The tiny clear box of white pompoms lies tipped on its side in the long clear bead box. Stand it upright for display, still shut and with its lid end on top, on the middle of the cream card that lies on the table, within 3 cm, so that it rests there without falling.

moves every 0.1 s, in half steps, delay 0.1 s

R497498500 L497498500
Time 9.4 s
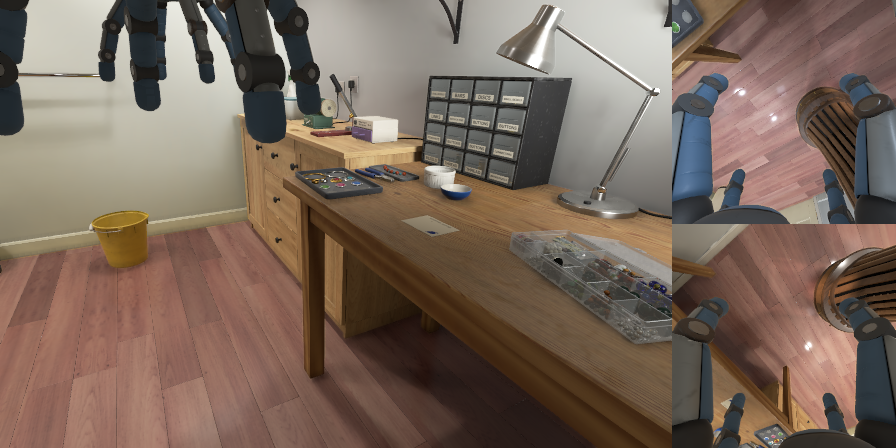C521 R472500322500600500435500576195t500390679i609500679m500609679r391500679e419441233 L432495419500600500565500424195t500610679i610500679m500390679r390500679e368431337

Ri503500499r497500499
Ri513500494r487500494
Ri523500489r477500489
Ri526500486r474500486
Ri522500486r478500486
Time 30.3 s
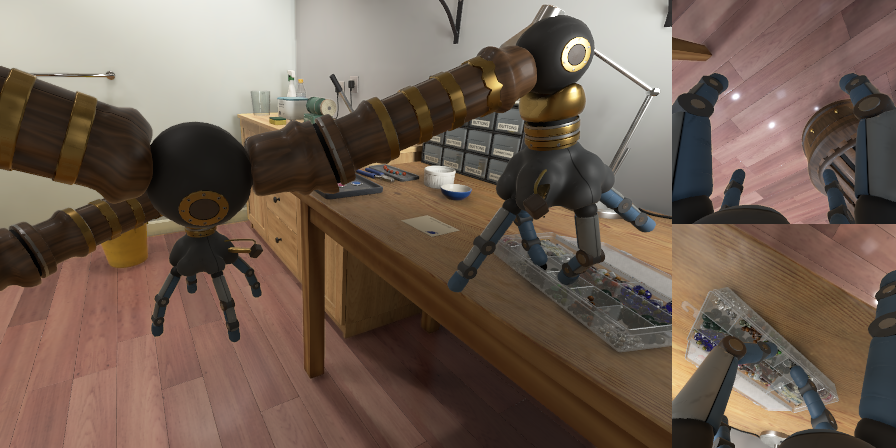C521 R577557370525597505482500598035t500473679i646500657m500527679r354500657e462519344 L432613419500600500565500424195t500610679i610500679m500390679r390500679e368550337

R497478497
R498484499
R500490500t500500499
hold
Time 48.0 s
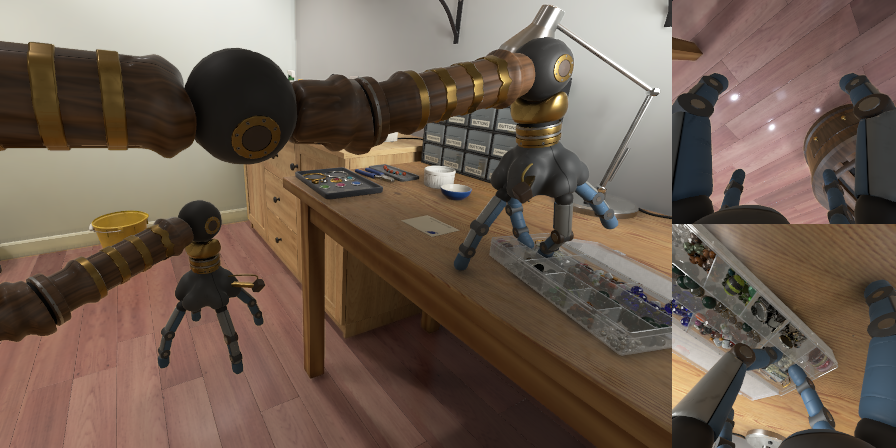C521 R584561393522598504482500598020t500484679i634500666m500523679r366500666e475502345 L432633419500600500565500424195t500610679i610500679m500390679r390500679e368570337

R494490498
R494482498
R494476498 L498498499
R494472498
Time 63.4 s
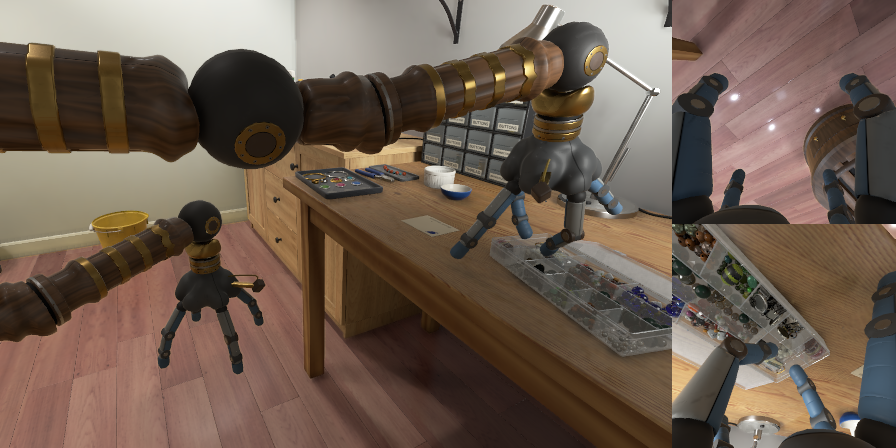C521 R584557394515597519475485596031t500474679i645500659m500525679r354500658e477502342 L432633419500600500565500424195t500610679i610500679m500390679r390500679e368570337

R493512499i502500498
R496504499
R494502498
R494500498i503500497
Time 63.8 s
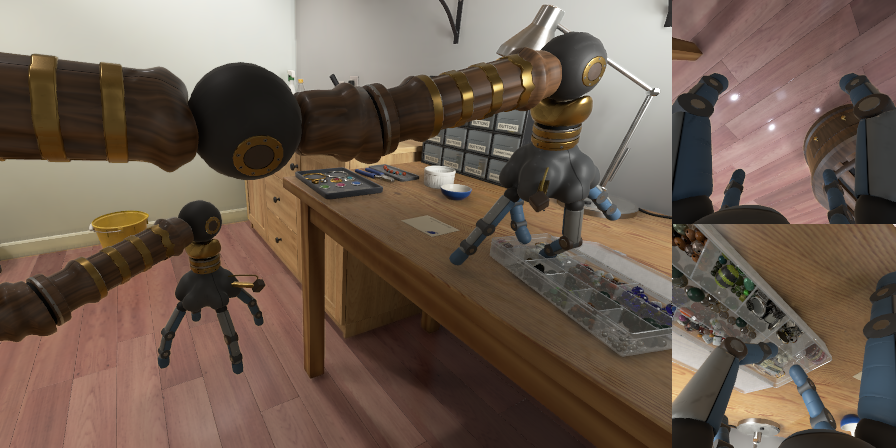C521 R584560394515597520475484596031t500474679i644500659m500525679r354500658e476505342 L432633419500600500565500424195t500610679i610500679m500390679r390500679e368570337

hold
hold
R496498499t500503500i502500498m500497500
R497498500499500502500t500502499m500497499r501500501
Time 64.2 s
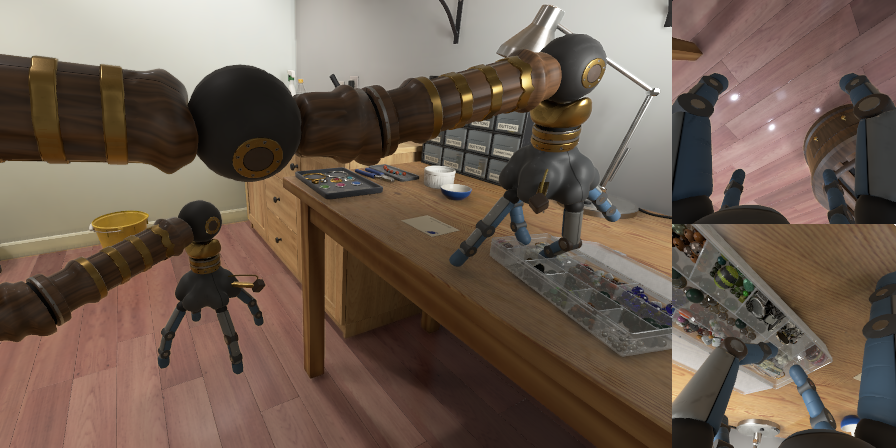C521 R584560394515597520475485596031t500475679i644500660m500525679r354500658e476506342 L432633419500600500565500424195t500610679i610500679m500390679r390500679e368570337

Rt500504498i499500501m500494497r506500505
Rt500501500i503500497m500499500r499500500
R493500499t500502500i502500498m500497499r501500501
Rt500502500i499500501m500497499r505500504
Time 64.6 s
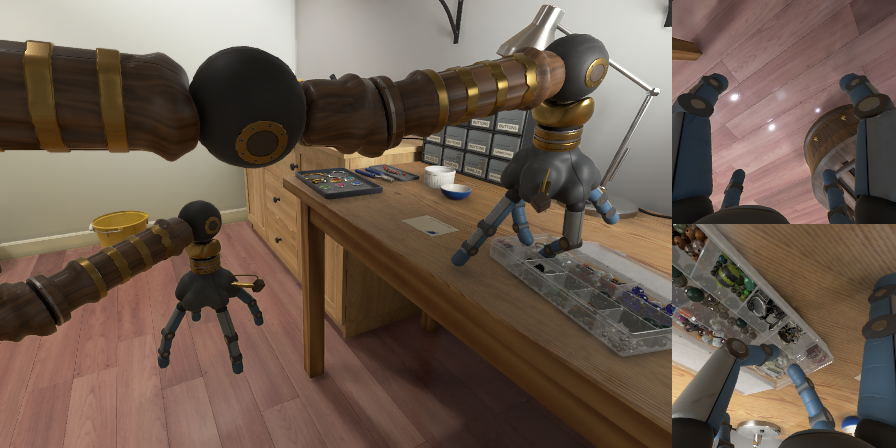C521 R584561394514597519475485596024t500478678i643500661m500521678r357500660e477502341 L432633419500600500565500424195t500610679i610500679m500390679r390500679e368570337

R494500498t500500501i504500497m500500501r498500498
R494502498t500501500i504500496m500499500r498500498
R493504496t500502499i500500499m500497499r502500502
R491504498t500503498i496500503m500495498r507500506
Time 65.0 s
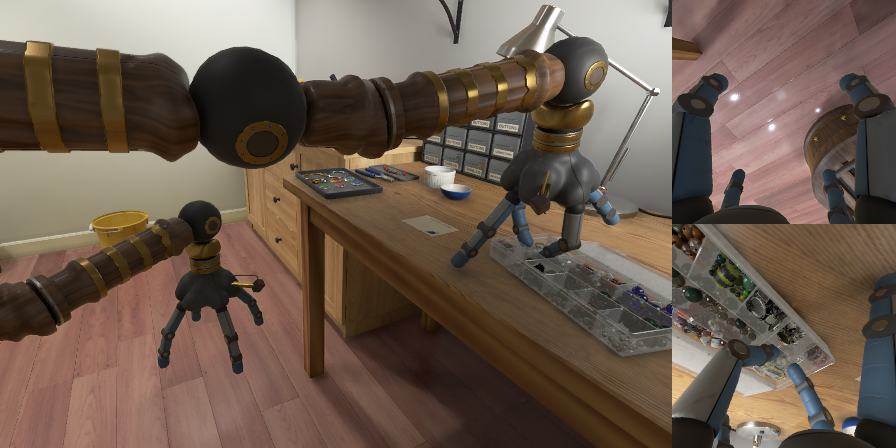C521 R584562394514597519475485596022t500479678i643500661m500520678r356500659e477502341 L432633419500600500565500424195t500610679i610500679m500390679r390500679e368570337

R493502499i496500503
Ri498500501r508500506
Rr506500504
Ri502500498r506500504
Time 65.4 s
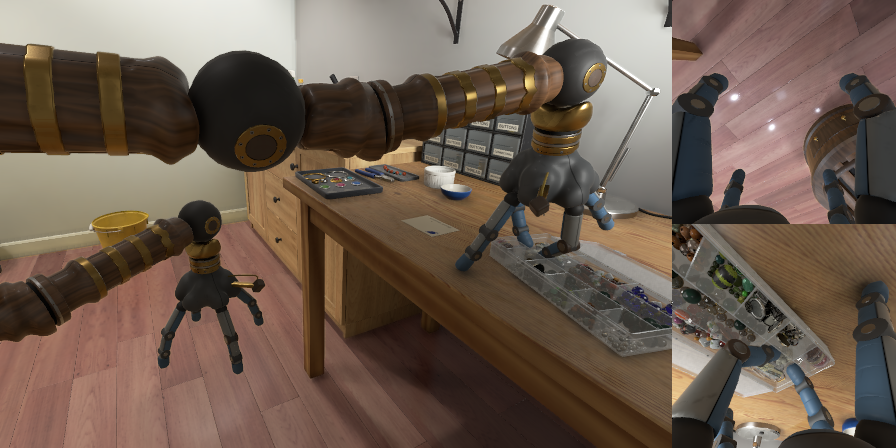C521 R584562394515597519475485596020t500480677i632500669m500519678r365500666e477503341 L432633419500600500565500424195t500610679i610500679m500390679r390500679e368570337

Rt500502500i504500497r505500503
Rr505500503
hold
Ri504500497r503500502
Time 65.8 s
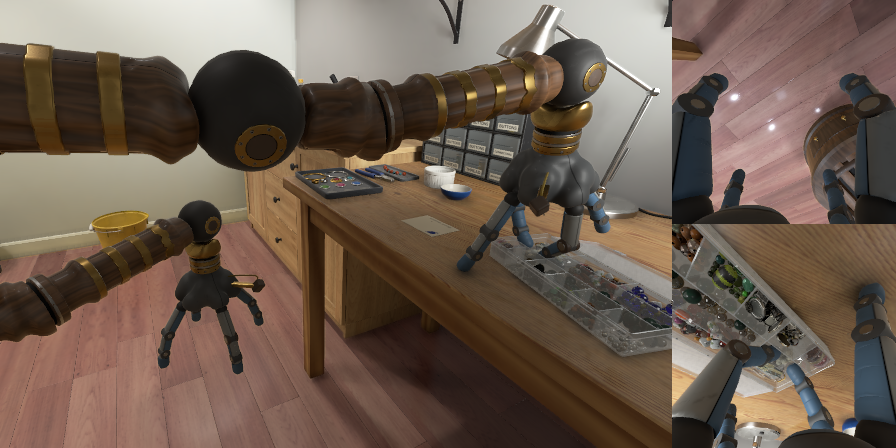C521 R584562394515597519475485596020t500480678i631500670m500520678r371500670e477503341 L432633419500600500565500424195t500610679i610500679m500390679r390500679e368570337

hold
hold
hold
hold
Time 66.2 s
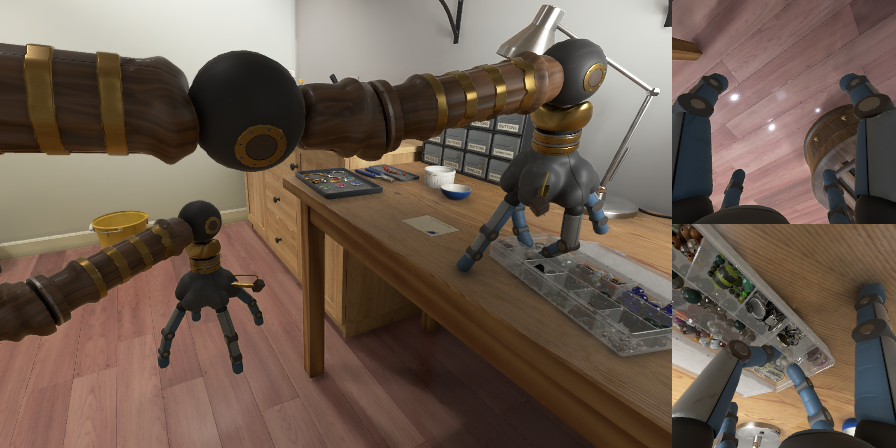C521 R584562394515597519475485596020t500480678i631500669m500520678r373500672e477503341 L432633419500600500565500424195t500610679i610500679m500390679r390500679e368570337

Rt500501499i504500497m501497498r499500499
R494502498t500500499i505500496m501498499r497500498
R494504498t500499500i507500495m501499499r495500497
R494508498i507500494m500499500r494500496
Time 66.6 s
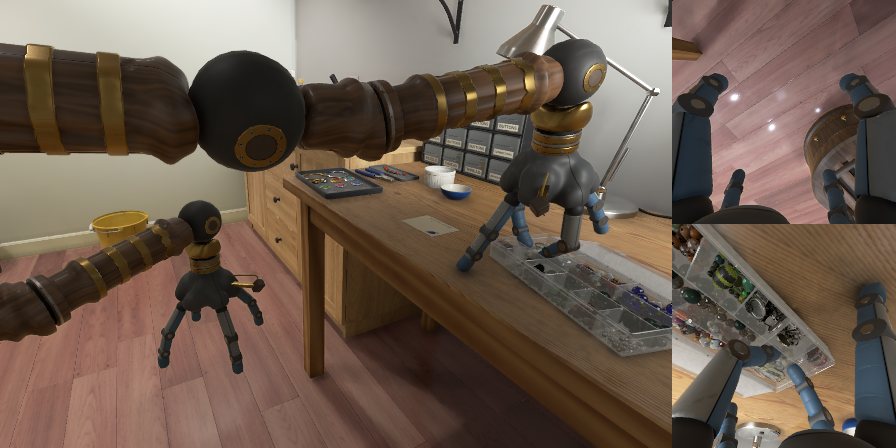C521 R584562394515597519475485596020t500480677i632500669m500520678r372500670e477503341 L432633419500600500565500424195t500610679i610500679m500390679r390500679e368570337

R494510498i508500494r494500496
R494512498i506500495r494500496
R494512498t500498502i506500495m500499500r494500496
Ri505500496r495500496
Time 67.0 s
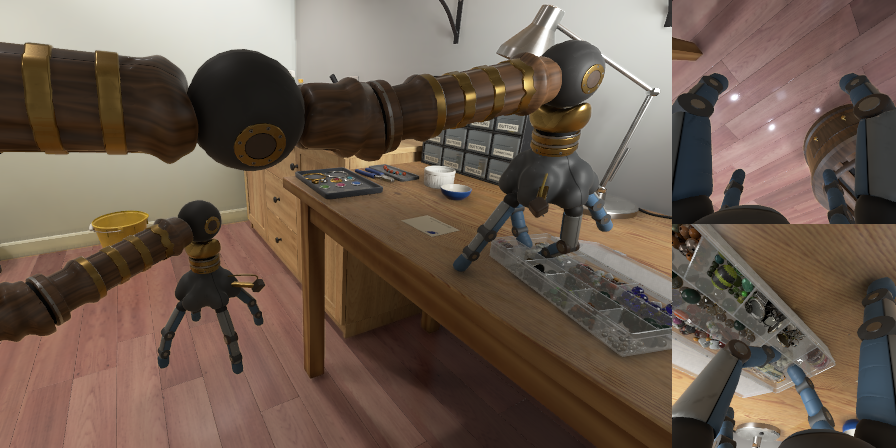C521 R584562394515597519475485596020t500481677i638500665m500521678r364500666e477503341 L432633419500600500565500424195t500610679i610500679m500390679r390500679e368570337

Ri505500496
Rt500497501r497500498
Rt500498501m500496498
Rt500500499i498500501m500493496r504500503
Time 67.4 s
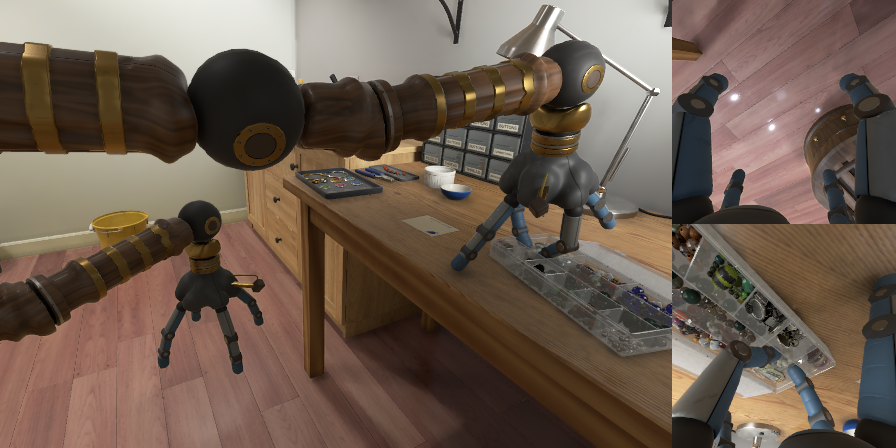C521 R584562394515597519475485596020t500481677i642500661m500521679r359500662e477503341 L432633419500600500565500424195t500610679i610500679m500390679r390500679e368570337

Ri495500504m500492496r504500503
Rt500501500i493500505r505500504
Ri492500506r508500505
Ri492500506
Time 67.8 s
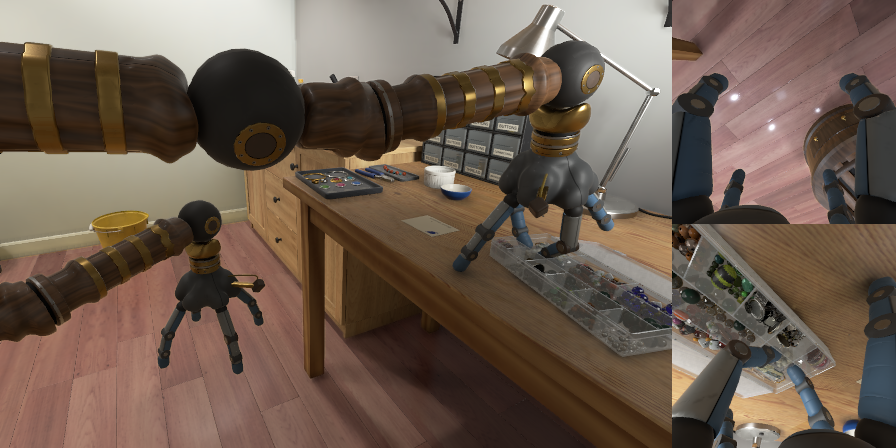C521 R584562394515597519475486596019t500482677i637500665m500520678r363500665e477503341 L432633419500600500565500424195t500610679i610500679m500390679r390500679e368570337

Ri492500505r506500504
Ri493500504m501492496r507500504
R494506498r507500504
R494504498i493500504
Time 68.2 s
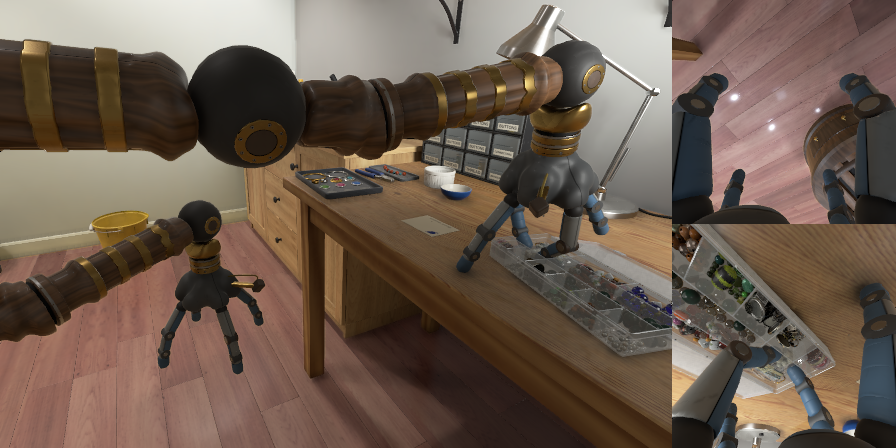C521 R584562394514597518475486596019t500482678i630500669m500521678r373500671e477502340 L432633419500600500565500424195t500610679i610500679m500390679r390500679e368570337

R496500499i492500504r504500502
R496496499
R496494499t500501499i493500504m501491496r502500501
R496494499m501492496
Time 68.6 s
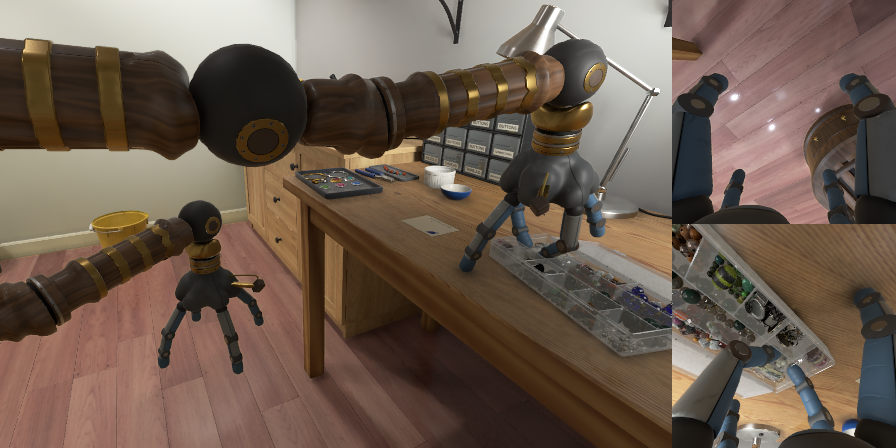C521 R584562394514597519475485596020t500480678i624500672m500520678r378500674e478502340 L432633419500600500565500424195t500610679i610500679m500390679r390500679e368570337

R494494498t500503498m501493497
R494496498m500495498
hold
hold
